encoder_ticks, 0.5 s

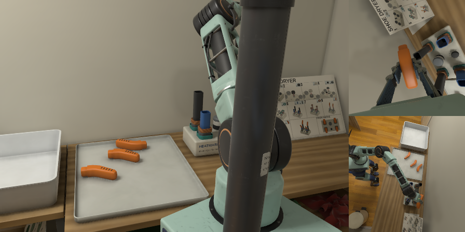R joints 20 52 -58 61 63 55 52, 585 -547 343, 47 -38 -80, -64 48 -61, 35. Torso joints 419. Base. Camera -317 415 608, 77 -52 -35, -56 -83 1
2271,2637,1387,2740,2765,2671,2643,35,419,0,0,2048

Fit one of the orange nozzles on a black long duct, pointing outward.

2300,2638,1405,2728,2822,2687,2838,0,419,0,0,2048
